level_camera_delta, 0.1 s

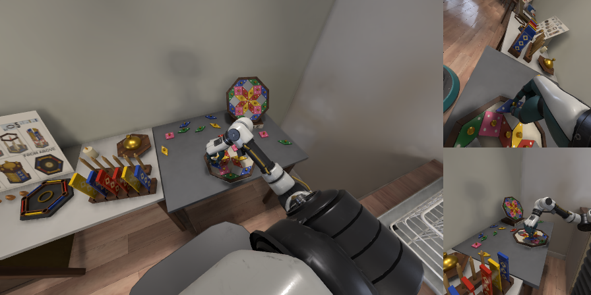R -20 575 401, -3 100 0, -100 -3 -9, 2, tips 15 35 124, 16 58 125, 7 45 63, -10 43 56, -22 41 51. Base. Camera 1433, 2 76 65, 100 -2 0

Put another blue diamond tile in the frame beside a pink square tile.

R502514490499493500499t502507498i502493497m500499500r500500500l501499501 B500500500
